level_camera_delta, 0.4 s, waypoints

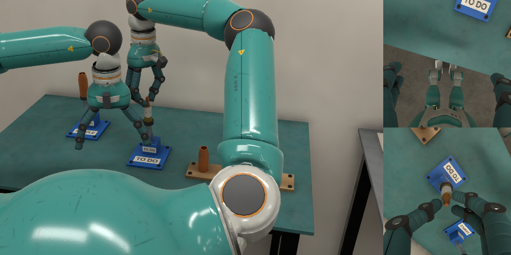R -109 483 981, 0 100 -1, -73 -1 -68, 13, tips 0 -16 145, 12 15 147, -12 13 146. L -169 510 818, 0 100 0, 100 0 5, 126, tips 0 75 145, 12 -74 147, -12 -74 147. Base. Camera 1502, 1 50 87, 100 -1 0

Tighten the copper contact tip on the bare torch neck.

R498500496501394501501t500500500i500499500m500501500 L500500500 B500500500
